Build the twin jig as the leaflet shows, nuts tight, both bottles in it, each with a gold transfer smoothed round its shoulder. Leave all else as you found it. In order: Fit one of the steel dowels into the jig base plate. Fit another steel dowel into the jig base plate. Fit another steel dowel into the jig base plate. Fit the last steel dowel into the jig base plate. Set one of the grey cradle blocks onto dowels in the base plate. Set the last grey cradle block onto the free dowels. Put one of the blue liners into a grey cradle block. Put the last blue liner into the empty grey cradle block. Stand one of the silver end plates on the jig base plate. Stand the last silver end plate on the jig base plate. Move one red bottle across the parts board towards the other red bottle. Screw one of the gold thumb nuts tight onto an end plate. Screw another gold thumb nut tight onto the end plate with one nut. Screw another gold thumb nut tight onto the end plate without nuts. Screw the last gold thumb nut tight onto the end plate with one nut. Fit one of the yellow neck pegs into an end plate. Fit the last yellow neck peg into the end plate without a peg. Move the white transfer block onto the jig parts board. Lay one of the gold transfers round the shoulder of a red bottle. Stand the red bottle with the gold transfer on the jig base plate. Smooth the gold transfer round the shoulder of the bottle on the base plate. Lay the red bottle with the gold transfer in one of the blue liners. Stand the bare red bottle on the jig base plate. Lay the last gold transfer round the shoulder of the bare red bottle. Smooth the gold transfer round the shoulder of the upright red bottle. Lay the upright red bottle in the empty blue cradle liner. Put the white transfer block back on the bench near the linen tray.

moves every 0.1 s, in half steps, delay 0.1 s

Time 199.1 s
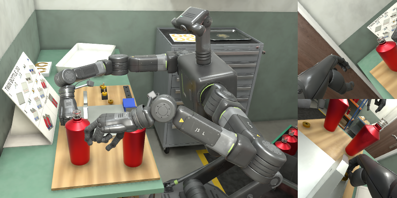C527 R431678514501600500516500401000t505555615i524554624m506558625r490541557l478541551e471633600 L471631430458591500591542502040t515481624i524425626m507426625r490460566l479461559e584627413

R496494518499584502500t516529479m498472483r499501499
R498494518499574502500i494476487m497471483r499501499e502460548
R498494518499544502500m497469481r500501499
R494496517499518502500i494477487m497467479r500501500
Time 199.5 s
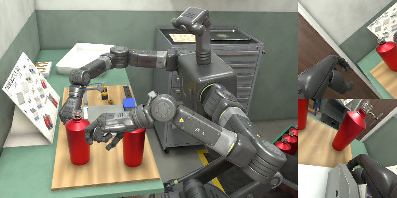C527 R432678515500600499469499405000t511562613i524551623m507561627r490542556l478542551e471627610 L472631430458591500591542502040t515481624i524425626m507426625r490460566l479461559e584627413

Rt511522482
Rt510519484i494479488
Rt509517487i494480489
Rt507508494i496487492m498473484r500500501l500499501
R485494518502502501500t504484508i499502499m499490493r500499504l501497503
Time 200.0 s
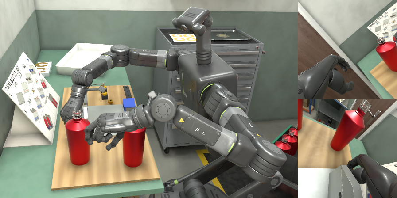C527 R433678514501600499468499405000t513566610i523549623m506561627r490543556l478542551e471627610 L471631430458591500591542502040t515481624i524425626m507426625r490460566l479461559e584627413

Rt501462513i501517501m500506497r500499506l501498507
R486496514501500503500t501459513i501519502m500509498r500498508l501498507
R494500511502474501500t502463511i500516501
R503510510503442499500t500466508i500508501
